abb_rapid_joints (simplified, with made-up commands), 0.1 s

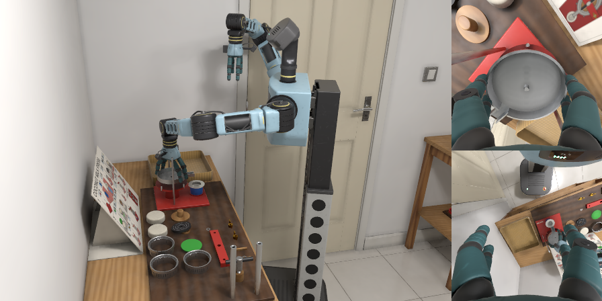R joints 151 44 -98 114 -35 103 163, 281 -131 526, 0 0 -100, 0 100 0, 112, tips 19 -66 131, 19 66 131, -19 66 131, -19 -66 131. L joints 87 21 -106 76 -89 72 30, 527 90 129, 0 0 -100, 91 -42 0, 112, tips 18 66 131, 19 -66 130, -19 -66 131, -19 66 131. Torso joints 777. Base. Camera 87 1698 967, 11 -91 -40, -99 -13 1
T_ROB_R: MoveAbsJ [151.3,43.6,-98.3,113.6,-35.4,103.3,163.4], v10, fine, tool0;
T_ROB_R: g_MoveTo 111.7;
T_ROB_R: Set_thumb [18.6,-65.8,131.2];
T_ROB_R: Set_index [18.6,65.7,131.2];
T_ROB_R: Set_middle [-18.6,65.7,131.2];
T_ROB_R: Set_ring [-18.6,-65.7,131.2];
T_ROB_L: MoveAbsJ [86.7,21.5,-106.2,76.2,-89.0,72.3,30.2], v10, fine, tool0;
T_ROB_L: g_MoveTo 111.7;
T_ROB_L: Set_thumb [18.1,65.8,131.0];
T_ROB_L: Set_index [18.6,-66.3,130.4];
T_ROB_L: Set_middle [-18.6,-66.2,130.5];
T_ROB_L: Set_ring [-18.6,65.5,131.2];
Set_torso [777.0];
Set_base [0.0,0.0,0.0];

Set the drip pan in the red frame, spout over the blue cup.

T_ROB_L: MoveAbsJ [86.5,21.2,-106.2,75.6,-89.0,72.2,29.9], v30, fine, tool0;
T_ROB_L: g_MoveTo 100.8;
T_ROB_L: Set_thumb [16.9,47.5,136.0];
T_ROB_L: Set_index [19.6,-37.4,136.4];
T_ROB_L: Set_middle [-17.6,-37.3,136.5];
T_ROB_L: Set_ring [-17.6,39.5,136.2];
